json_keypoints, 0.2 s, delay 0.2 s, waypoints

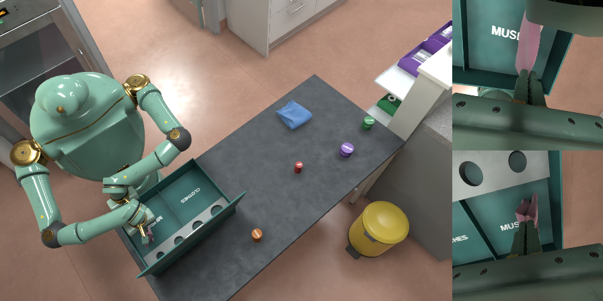R 469 -71 131, -6 -9 -99, 1 -100 9, 2. L 362 -73 131, 7 -9 -99, 0 -100 9, 3. Base. Camera 1035 22 1398, -44 26 -86, 62 78 -8
{"right": {"points": [476.4, -59.6, 250.4, 469.2, -59.8, 130.1, 469.5, -81.6, 132.1]}, "left": {"points": [352.7, -63.0, 250.5, 361.5, -85.0, 132.3, 361.5, -61.8, 130.3]}, "base": [0.0, 0.0, 0.000]}

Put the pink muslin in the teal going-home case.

{"right": {"points": [476.0, -53.1, 243.9, 468.7, -54.8, 123.7, 468.9, -75.8, 125.8]}, "left": {"points": [353.0, -54.9, 244.2, 362.1, -78.5, 126.3, 362.1, -54.2, 123.9]}, "base": [-0.1, -0.4, 0.000]}
